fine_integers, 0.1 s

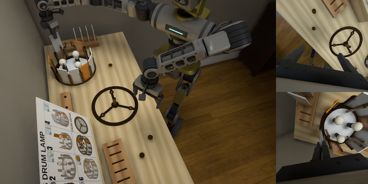R 346 -662 207, 0 0 -100, 13 99 0, 5. L 441 49 247, 0 0 -100, 0 -100 0, 110. Base. Camera 874 255 969, -50 -29 -81, -55 84 4
34577,-66243,20653,2015,31326,-10,453,44091,4935,24723,31412,0,-8,11000,0,0,0

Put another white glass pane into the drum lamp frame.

34575,-66243,19053,2019,31316,-5,0,44078,4946,24730,31412,3,-14,11000,-26,-13,1
